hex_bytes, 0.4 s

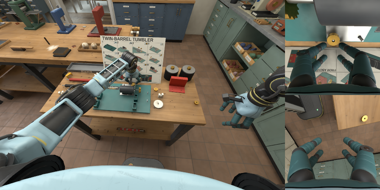R 362 408 178, 0 100 0, 28 0 96, 52, tips 19 -34 131, 19 34 131, -19 34 131, -19 -34 131. L -65 541 518, 2 97 26, -100 0 7, 28, tips 19 23 131, 19 -22 131, -19 -22 131, -19 21 131. Base. Camera 582, 0 81 58, 100 0 0

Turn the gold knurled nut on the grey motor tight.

80A7ED7F680080080087E800800800800800800800800800800800800993759792800800800C17800800800800800800800800800800800800800800800
